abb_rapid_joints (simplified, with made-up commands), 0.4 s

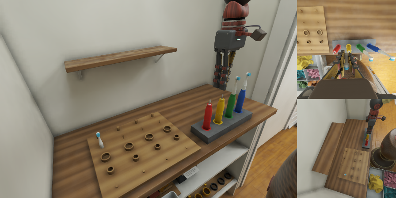R joints 1 -14 27 112 1 56 8, 431 -4 215, 0 2 -100, -18 -98 -2, 12. Torso joints 183. Base. Camera 220 510 432, 70 -54 -47, -64 -76 -7
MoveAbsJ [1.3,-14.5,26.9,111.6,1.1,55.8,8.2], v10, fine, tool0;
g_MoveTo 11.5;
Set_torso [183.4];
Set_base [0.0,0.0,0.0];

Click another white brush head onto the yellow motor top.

MoveAbsJ [2.8,-14.7,28.0,113.0,0.4,53.9,7.1], v60, fine, tool0;
g_MoveTo 0.4;
Set_base [0.0,0.1,0.0];
